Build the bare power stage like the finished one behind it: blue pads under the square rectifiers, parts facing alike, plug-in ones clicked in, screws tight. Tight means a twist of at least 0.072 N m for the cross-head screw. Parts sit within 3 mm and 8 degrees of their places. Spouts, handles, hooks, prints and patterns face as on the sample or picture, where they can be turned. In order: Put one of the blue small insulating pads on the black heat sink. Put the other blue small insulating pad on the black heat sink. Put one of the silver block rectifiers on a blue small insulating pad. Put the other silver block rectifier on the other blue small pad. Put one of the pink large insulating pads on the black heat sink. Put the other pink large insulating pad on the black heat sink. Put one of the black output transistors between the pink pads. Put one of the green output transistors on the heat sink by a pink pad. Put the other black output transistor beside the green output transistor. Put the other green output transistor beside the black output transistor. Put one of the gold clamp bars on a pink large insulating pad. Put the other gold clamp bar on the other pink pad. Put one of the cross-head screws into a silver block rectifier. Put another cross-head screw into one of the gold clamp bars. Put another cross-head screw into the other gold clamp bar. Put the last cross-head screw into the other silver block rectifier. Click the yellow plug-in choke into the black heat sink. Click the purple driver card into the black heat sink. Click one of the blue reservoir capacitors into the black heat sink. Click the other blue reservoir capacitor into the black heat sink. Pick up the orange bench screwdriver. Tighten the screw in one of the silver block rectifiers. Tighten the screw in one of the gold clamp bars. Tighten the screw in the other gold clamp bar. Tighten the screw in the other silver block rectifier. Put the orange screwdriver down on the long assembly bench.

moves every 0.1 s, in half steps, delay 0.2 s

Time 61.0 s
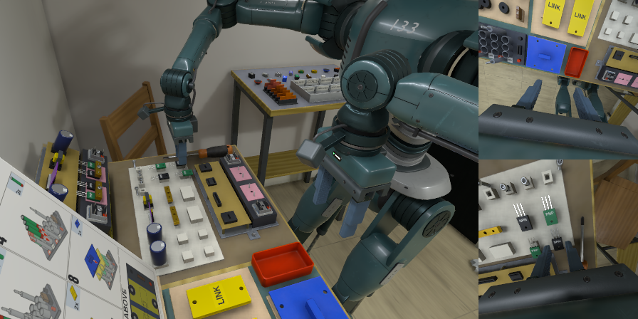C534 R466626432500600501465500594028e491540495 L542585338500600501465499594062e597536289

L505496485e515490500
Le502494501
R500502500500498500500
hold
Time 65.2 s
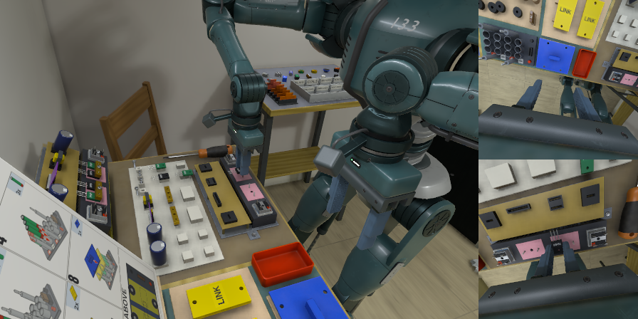C534 R507619414500600499465500594019e488537480 L544582332501600500465500594062e605535289

R500518500
R500516500
R500512500
R500508500
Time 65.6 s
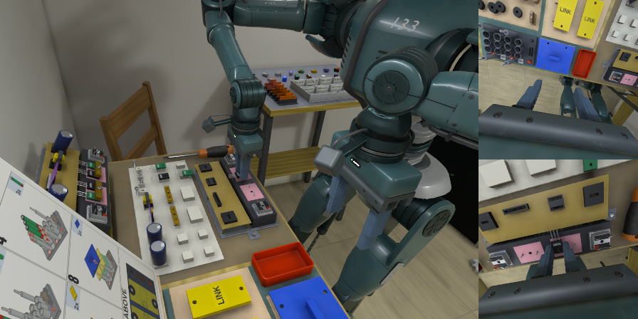C534 R507623413500600500464500593019e488538480 L544582332501600500465500594062e605535289

hold
hold
R500500500500500500503
hold
R500498500
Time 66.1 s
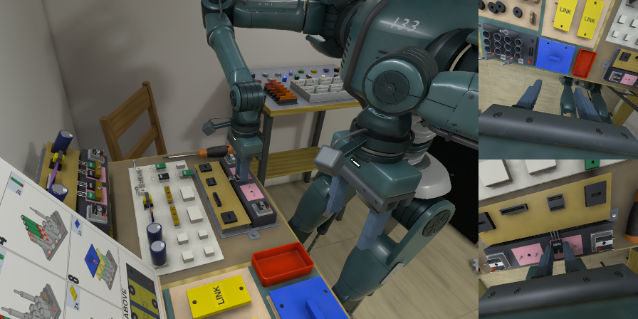C534 R507624413500600500465500594019e488540479 L544582332501600500465500594062e605535289

R500490500
R496482501
R475480505500502500500
R453482510
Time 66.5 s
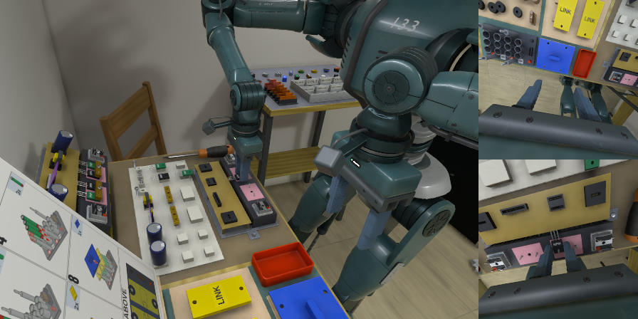C534 R507623413500600500465500593022e488539479 L544582332501600500465500594062e605535289

R428490515500502500500
R410498518500502500506
R402504519500502500500
R405510520499504502500
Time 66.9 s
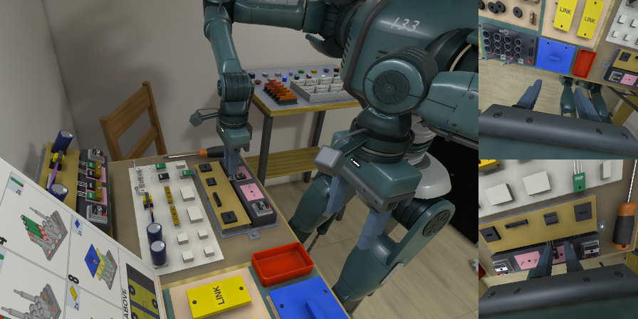C534 R498620416500600500466500594022e488537484 L544582332501600500465500594062e605535289

R417516518e500504506
R437520513
R464520507
R487520502
